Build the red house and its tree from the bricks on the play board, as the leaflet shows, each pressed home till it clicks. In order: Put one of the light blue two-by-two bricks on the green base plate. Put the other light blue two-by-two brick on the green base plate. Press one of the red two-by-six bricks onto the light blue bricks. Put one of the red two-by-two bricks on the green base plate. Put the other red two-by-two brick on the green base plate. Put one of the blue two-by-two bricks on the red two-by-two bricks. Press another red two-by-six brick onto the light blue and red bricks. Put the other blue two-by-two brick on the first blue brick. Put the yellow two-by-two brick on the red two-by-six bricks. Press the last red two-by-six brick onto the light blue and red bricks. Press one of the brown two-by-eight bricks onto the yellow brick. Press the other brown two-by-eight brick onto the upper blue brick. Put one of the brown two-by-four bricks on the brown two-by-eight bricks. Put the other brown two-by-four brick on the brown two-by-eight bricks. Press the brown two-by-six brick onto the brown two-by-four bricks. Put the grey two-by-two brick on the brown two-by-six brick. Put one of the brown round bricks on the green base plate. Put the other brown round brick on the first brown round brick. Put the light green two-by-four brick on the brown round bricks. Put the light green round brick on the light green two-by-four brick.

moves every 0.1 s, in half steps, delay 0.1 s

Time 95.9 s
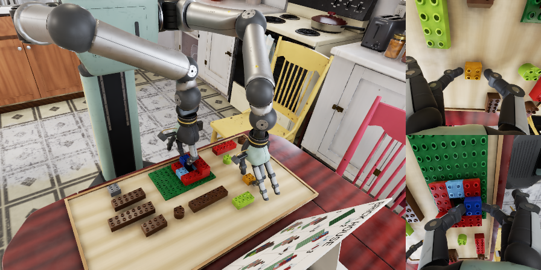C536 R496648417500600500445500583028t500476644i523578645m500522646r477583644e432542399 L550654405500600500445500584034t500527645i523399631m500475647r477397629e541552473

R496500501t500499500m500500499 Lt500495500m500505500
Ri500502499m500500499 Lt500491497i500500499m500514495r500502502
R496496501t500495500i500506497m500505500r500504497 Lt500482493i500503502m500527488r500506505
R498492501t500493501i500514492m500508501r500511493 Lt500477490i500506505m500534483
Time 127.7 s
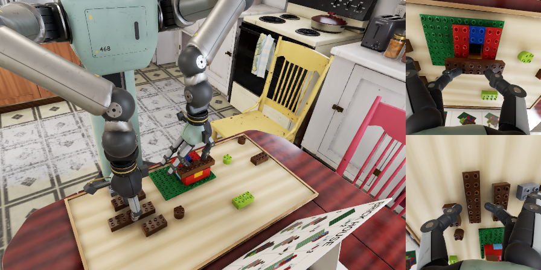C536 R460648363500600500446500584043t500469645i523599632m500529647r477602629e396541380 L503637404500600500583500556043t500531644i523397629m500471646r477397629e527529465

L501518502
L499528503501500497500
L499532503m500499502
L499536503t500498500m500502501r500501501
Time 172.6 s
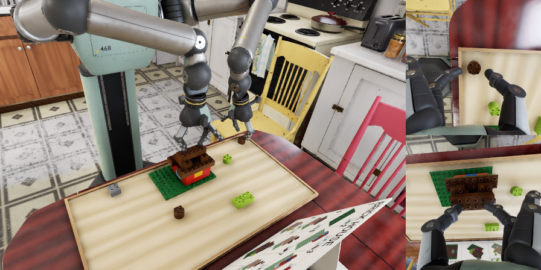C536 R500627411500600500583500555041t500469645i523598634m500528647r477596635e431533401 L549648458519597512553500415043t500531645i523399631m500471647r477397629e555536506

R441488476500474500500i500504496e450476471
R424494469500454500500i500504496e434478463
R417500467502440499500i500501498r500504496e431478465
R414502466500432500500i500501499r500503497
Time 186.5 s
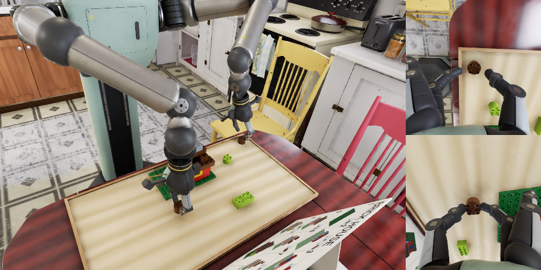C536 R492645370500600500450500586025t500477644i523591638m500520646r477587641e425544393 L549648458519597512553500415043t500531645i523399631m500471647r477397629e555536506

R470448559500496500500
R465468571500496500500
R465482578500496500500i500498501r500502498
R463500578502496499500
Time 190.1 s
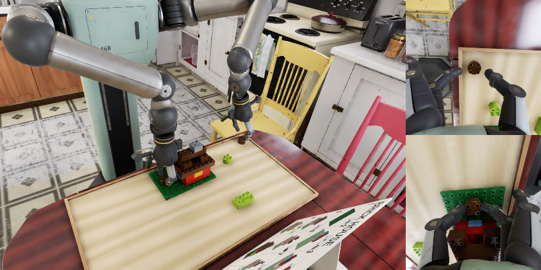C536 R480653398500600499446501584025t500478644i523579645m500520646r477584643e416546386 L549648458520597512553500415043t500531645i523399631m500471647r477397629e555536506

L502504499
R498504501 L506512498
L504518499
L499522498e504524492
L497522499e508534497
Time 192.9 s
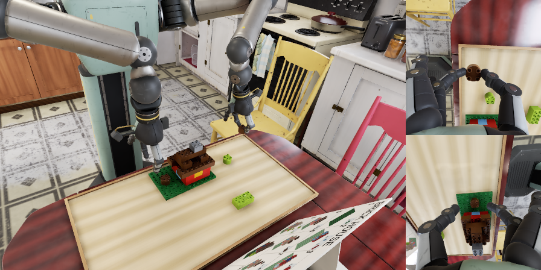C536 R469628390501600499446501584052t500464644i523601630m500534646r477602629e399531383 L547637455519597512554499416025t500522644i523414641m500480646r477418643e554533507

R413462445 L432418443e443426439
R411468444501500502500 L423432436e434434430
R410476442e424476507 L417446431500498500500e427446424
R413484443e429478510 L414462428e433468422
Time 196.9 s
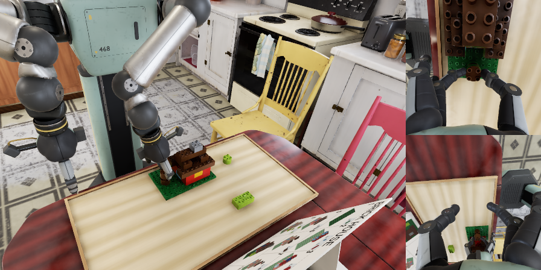C536 R427620362500600500446500584052t500464644i523602629m500534646r477602629e360525384 L480646398519597513556500417025t500522644i523417643m500480646r477422645e495537445

L501508502
L499508503
L499510503
L501516502e502522495
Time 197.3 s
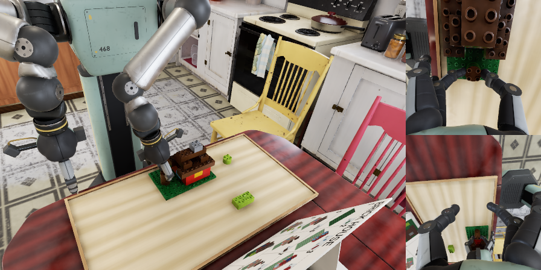C536 R427620363500600500446500584052t500464644i523602629m500534646r477602629e360525384 L480647398519597513556500417025t500522644i523417643m500480646r477422645e495538445

L501520504e507528496
hold
hold
L499510503
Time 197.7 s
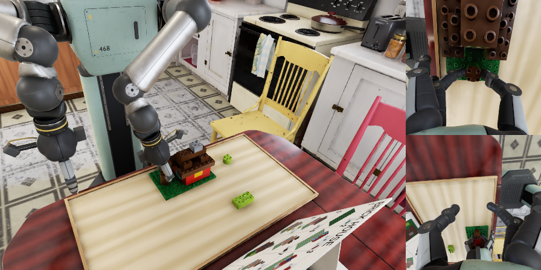C536 R427620363500600500446500584052t500464644i523602629m500534646r477602629e360525384 L480648398520597513556499417025t500522644i523417643m500480645r477422645e496540445

L499504503e506514498
hold
hold
L499504504
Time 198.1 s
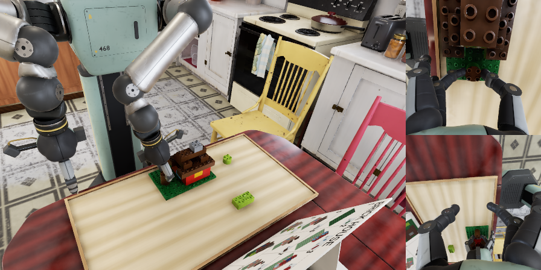C536 R427620362500600500445500584052t500464644i523602629m500534646r477602629e360525383 L480648398519597513556500417025t500522644i523417643m500480645r477422645e497541445

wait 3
L499502503t500488496m500519493
L499500503t500499500m500501500
Lt500501500m500500501
Lm500499500
L499500504t500501500
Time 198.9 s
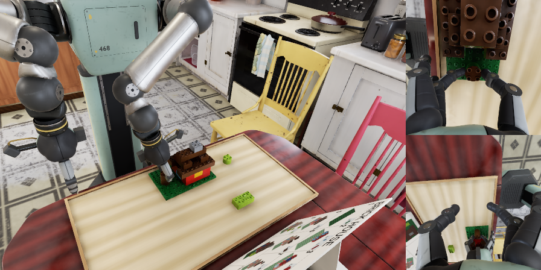C536 R427620362500600500446500584052t500464644i523602629m500534646r477602629e360525383 L480648398519597513556500417028t500524644i523417643m500478646r477422645e497541445

L499498504m500500499
L499496503t500504500i500499499m500496500r500498499
L501492502t500510500i500490494m500490500r500487493
L501480502t500514500i500488492m500488501r500484491
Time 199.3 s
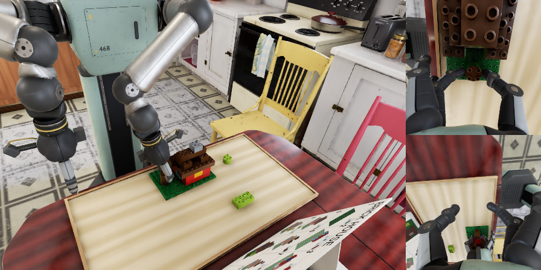C536 R427620362500600500446500584052t500464644i523602629m500534646r477602629e360525384 L480648398519597513556500417036t500528645i523415642m500474646r477418643e497540445

L503464503t500514500i500488492m500487500r500484490
L509442501500506500500t500513500m500488500r500488491
L519424500500516500500t500511500i500494495m500489500r500491493
L540416495500534500500m500492500r500494495
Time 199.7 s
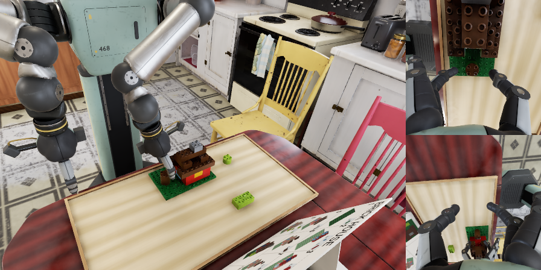C536 R427620362500600500446500584052t500464644i523602629m500534646r477602629e360525384 L481639398520597512553500415063t500541645i523404635m500461646r477402633e498536446

L564420489502552499500i500496497
L581436485502562499500
L591454481503566501500r500498498e529454536
L598472479503568501500i500496497e541474534
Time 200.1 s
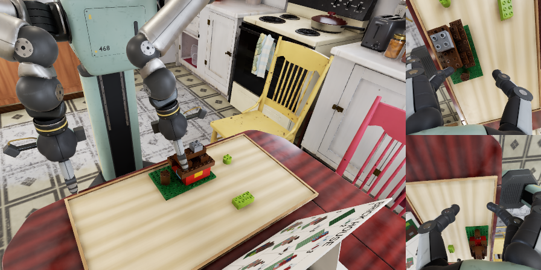C536 R427620362500600500446500584052t500464644i523602629m500534646r477602629e360525384 L498622394523597503510500400074t500547645i523402633m500455646r477400631e505520455

L604482477500568500500i500496496e557496531
L603500479500568500500e570520527
L603514479500568500500e576540525
L597530479500566500500e571552522
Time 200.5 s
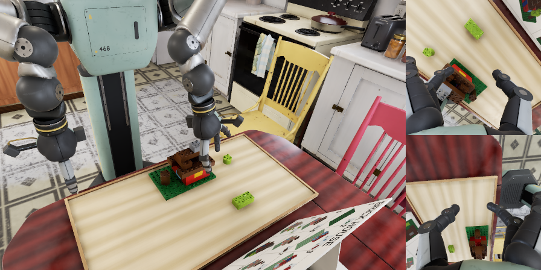C536 R427620362500600500446500584052t500464644i523602629m500534646r477602629e360525384 L520622388521597491460500409074t500547645i523399630m500455646r477399631e519522462

L593544481500566500500i500499499e565564518
L581562485500566500500e555570513
L566576488500558500500e541572507
L544580493499540498500e527574499
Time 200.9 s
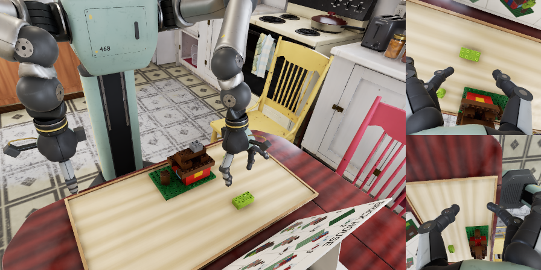C536 R427620362500600500446500584052t500464644i523602629m500534646r477602629e360525384 L539635384514597483422500437074t500547645i523398629m500455646r477399631e531536466

L522576497499522498500e514570493
L506554500
L501534502
L499512503
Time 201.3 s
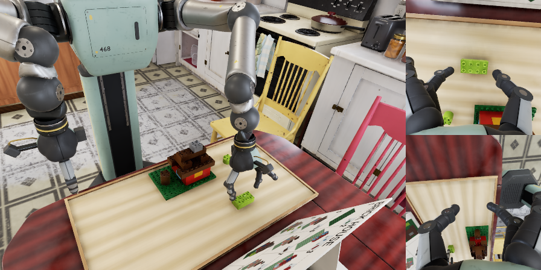C536 R427620362500600500446500584052t500464644i523602629m500534646r477602629e359525384 L542648383513597481417501445074t500547645i523398629m500455646r477399631e534546465

hold
hold
hold
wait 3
L499508498
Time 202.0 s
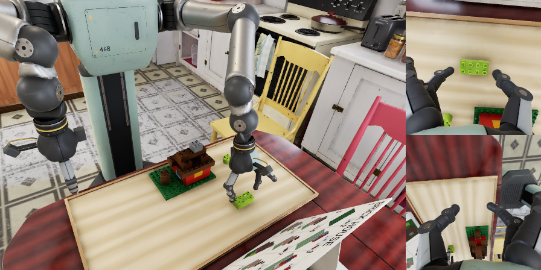C536 R427620362500600500446500584052t500464644i523602629m500534646r477602629e360525384 L542648383513597481417501445074t500547645i523398629m500455646r477399631e534546465

L501518496
L499526498
L500526500
L499516503
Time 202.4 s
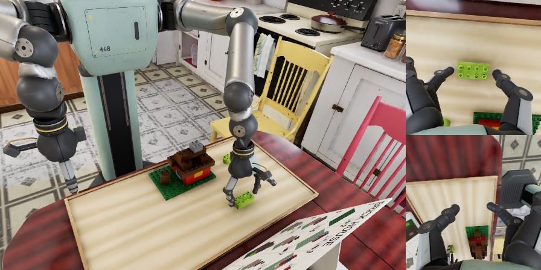C536 R427620362500600500446500584052t500464644i523602629m500534646r477602629e360525384 L542653382513597481417501445074t500547645i523398629m500455646r477399631e533550463

hold
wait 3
Lt500498500m500502500r500498498
Lt500495500m500506500
Lt500491500m500509500
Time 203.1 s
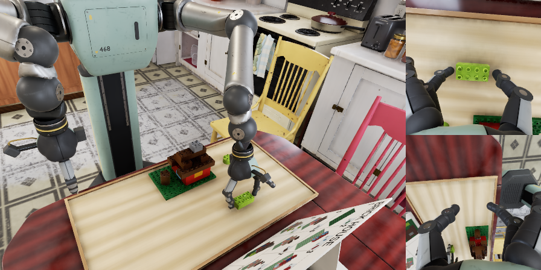C536 R427620362500600500446500584052t500464644i523602629m500534646r477602629e360525384 L542654382513597481417501445071t500546645i523398629m500457646r477400631e533550463

Lt500495500m500505500
Lt500495500m500505500
Lt500499500m500501500
Lt500490499i500502502m500516498r500499499
Lt500480496i500504504m500530492r500502502
L501496502t500473494i500506505m500539487r500505504
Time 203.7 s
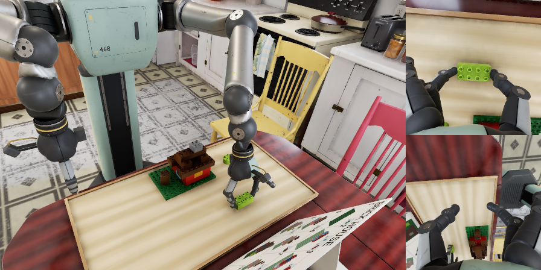C536 R427620362500600500446500584052t500464644i523602629m500534646r477602629e360525384 L542654382513597481417501445059t500540645i523398630m500463646r477400632e533550463

L499482503i500506505r500507505
L497464503500498500500t500473494i500506505r500507505
L491440505500486500500t500475494i500506505m500536489r500507505
L479420507500472500500t500476495i500507505m500534490r500507504
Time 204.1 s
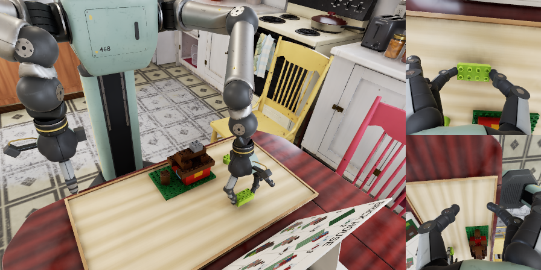C536 R427620362500600500446500584052t500464644i523602629m500534646r477602629e360525384 L541647382514597482419500441057t500539645i523405636m500464646r477409638e533546464

L458406512498452501500t500477495m500533490r500506504
L436404518498434501500t500478495m500532491r500505503
L417412522500424500500i500504502m500531491r500505503e449448473
L401430526500422500500t500479496i500505503m500531492r500503501e426436464
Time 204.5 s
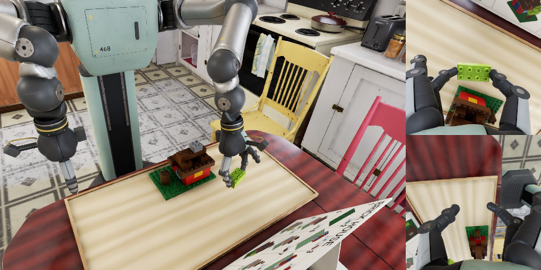C536 R427620363500600500446500584052t500464644i523602629m500534646r477602629e360525384 L528627386520597489453499412057t500539645i523412640m500464646r477416642e527535463

L393452528500424500500i500505503r500502501e414436464
L386468531500422500500i500505502r500502501e407448464
L386488533500422500500i500503501r500503501e407466464
L388506532500424500500i500502501m500530492r500502501e414484466
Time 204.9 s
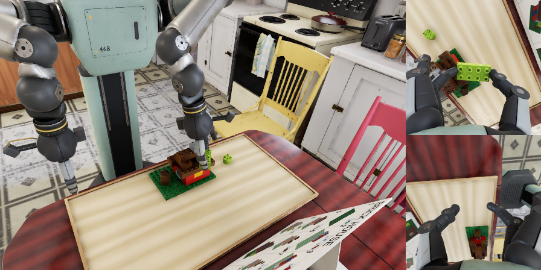C536 R427620362500600500446500584052t500464644i523602629m500534646r477602629e360525384 L503620392523597502510500400057t500539645i523418643m500464646r477419644e509523456

L390528531500426500500i500504502r500502501e431512465
L400548528498432501500r500502501e448534465
L427562523498454501500e466546469
L458564514500478500500e483548476
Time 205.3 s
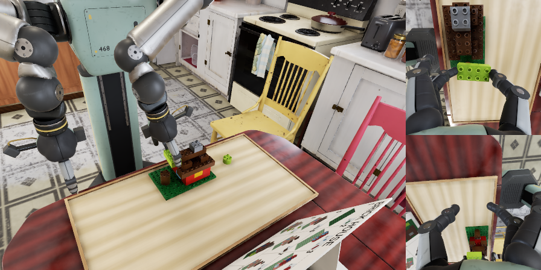C536 R427620362500600500446500584052t500464644i523602629m500534646r477602629e360525384 L482630397520597512554499416057t500539645i523422645m500464646r477421645e498528449

L480556509501490502500e492542482
L495538504
L499522503
L501510502
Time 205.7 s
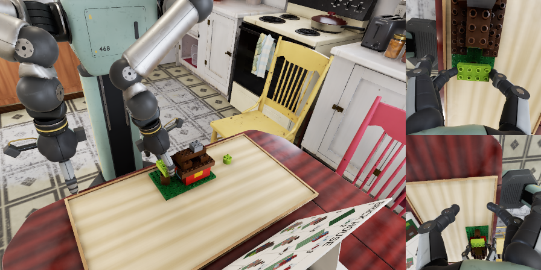C536 R427620362500600500445500584052t500464644i523602629m500534646r477602629e360525384 L480639398519597514558500418057t500539645i523422645m500464646r477422645e497534447

L501504504
Lm500532491r500501500
Lt500478495
Lt500477495m500533490
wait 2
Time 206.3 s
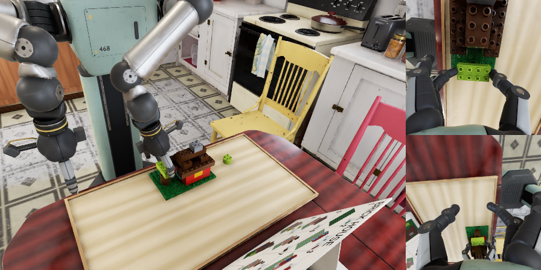C536 R427620362500600500446500584052t500464644i523602629m500534646r477602629e360525384 L480640398519597514557500418057t500539645i523422645m500464646r477423645e497534446

L501502504t500476494m500535489
L501506504t500474493m500539487
L501506504t500473493m500540486
L501504502
L501506502
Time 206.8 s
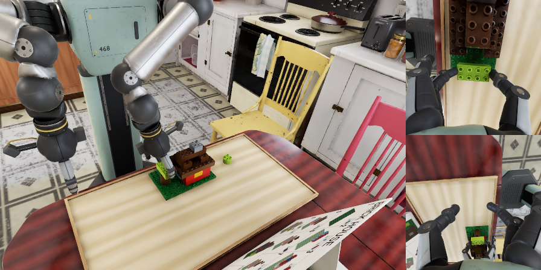C536 R427620362500600500446500584052t500464644i523602629m500534646r477602629e360525384 L480641398519597514557500418057t500539645i523422645m500464646r477423645e497535446

L499508503
L499508504
L501510504
L501514504
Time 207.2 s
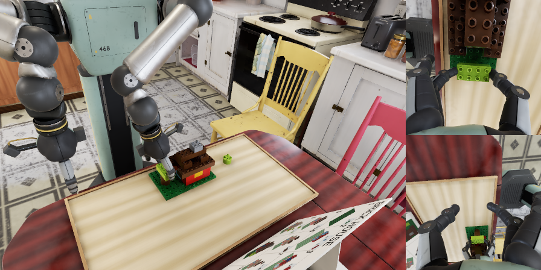C536 R427620362500600500445500584052t500464644i523602629m500534646r477602629e360525384 L480642398519597513557500418057t500539645i523422645m500464646r477423645e497536446

L499518504
L499516504
L499514504500500500500
L499508504
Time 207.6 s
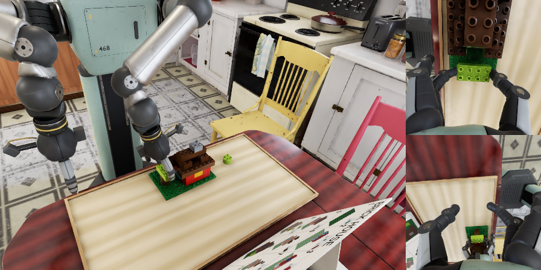C536 R427620363500600500446500584052t500464644i523602629m500534646r477602629e360525383 L480643398519597513558500418057t500539645i523422645m500464646r477423645e497537446

L501502504
hold
hold
hold
hold
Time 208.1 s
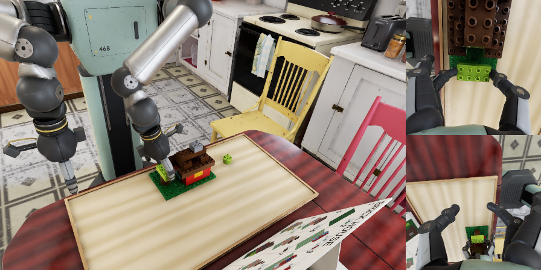C536 R427620362500600500446500584052t500464644i523602629m500534646r477602629e360525384 L480643398519597513558500418057t500539645i523422645m500464646r477423645e497537446

L501506502
L501514502
L501520502
hold
hold
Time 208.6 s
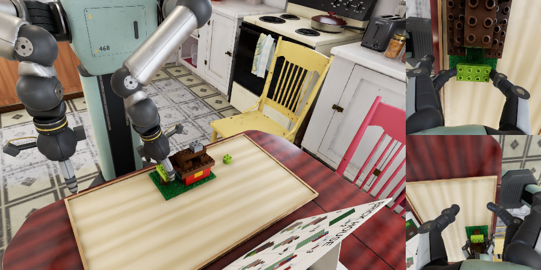C536 R427620363500600500446500584052t500464644i523602629m500534646r477602629e360525383 L480644398519597513558500418057t500538645i523422645m500464645r477423645e496537445

L501512504
L501506504
L501506504
hold
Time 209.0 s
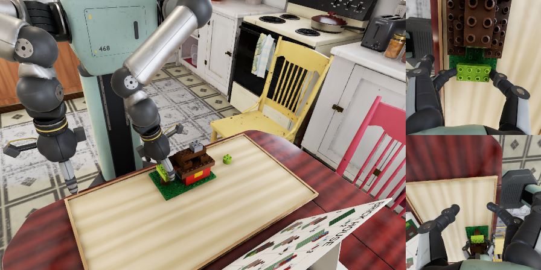C536 R427620362500600500446500584052t500464644i523602629m500534646r477602629e360525383 L480643398519597514558500418057t500538645i523422645m500464645r477423645e497537446

hold
L501502504t500486498m500521496
L501500504t500499500m500500501
Lt500501500
Lm500501500
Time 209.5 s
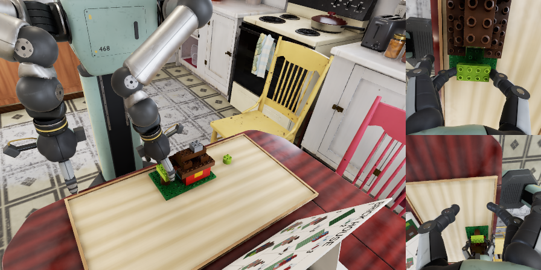C536 R427620362500600500446500584052t500464644i523602629m500534646r477602629e360525384 L480643398519597514558500418060t500539645i523422645m500462646r477423645e497537446

L499500504t500501500m500501500
Lt500501500m500500499
L499496503t500505500i500498499m500496500r500498499
L501492502t500507500i500487493m500492500r500487493
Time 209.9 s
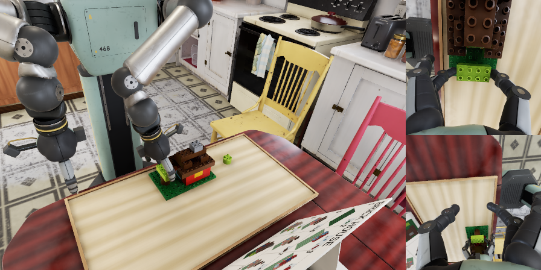C536 R427620362500600500446500584052t500464644i523602629m500534646r477602629e360525384 L480643398519597513558500418063t500542645i523422645m500461646r477422645e497537446

L503480503t500512501i500476484m500498501r500476485
L509468508t500504501i500483489m500509500r500482489
L528454520497500503500t500509500i500487490m500498500r500486490
L551448531496500506500t500503499
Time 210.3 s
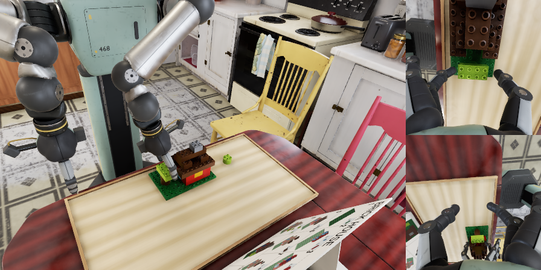C536 R427620362500600500446500584052t500464644i523602629m500534646r477602629e360525384 L482637399518597513557500418072t500551646i523401632m500461646r477401632e501532448

L577452545494498508500t500498499m500493500
L591466555495498510500m500501500r500499499e599466567
L601480560493500511500t500495500m500499500e603474579
L602492562493500511500e598488583
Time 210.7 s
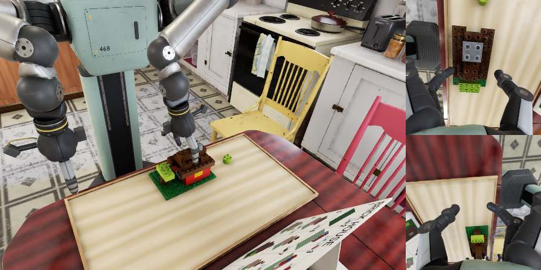C536 R427620362500600500445500584052t500464644i523602629m500534646r477602629e360525384 L501629410512599508558500418076t500550645i523398629m500456646r477398630e522524464

L602504564493498511500e593502586
L599516561493498511500e585512587
L596532558493500511500e584540583
L588546552494500508500e575558576
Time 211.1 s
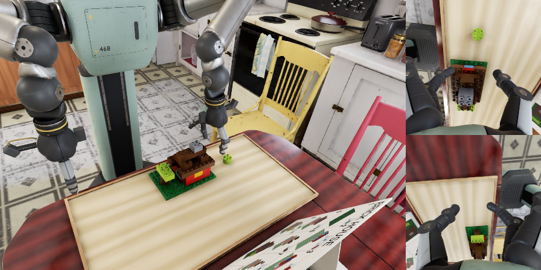C536 R427620362500600500446500584052t500464644i523602629m500534646r477602629e360525384 L523633423503600502558500419075t500548645i523398629m500455646r477398630e542527484

L563560542496500506500e554566551
L538564525e531558523
L517550511e514540504
L504530505500500500500
